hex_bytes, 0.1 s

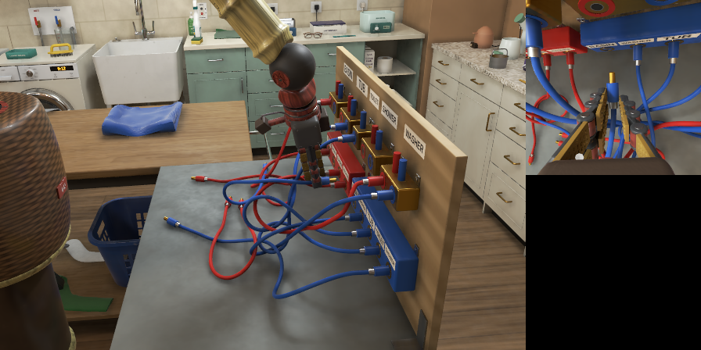R 96 463 939, 19 93 31, 9 30 -95, 16. Base. Camera 664, -2 44 90, 100 4 0

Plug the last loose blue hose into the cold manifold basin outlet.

81D7E88C382E7F4817FFF800800800
